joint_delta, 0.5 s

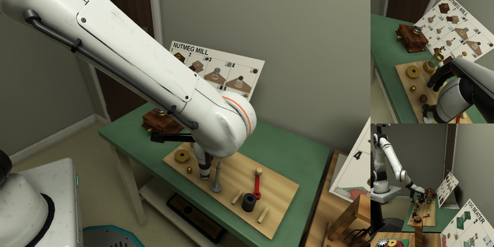R joints 21 14 118 34 59 -128, 539 -41 66, 0 1 -100, 55 83 1, 46, tips 21 32 176, 34 100 178, 9 100 178, -14 57 94, -30 56 84. Torso joints 453. Base. Camera 330 -362 513, 33 72 -61, 90 -43 -2

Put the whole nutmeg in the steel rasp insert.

R499525508530472477492t500504500i500495500m500496500r500500500l500500500 B500500500
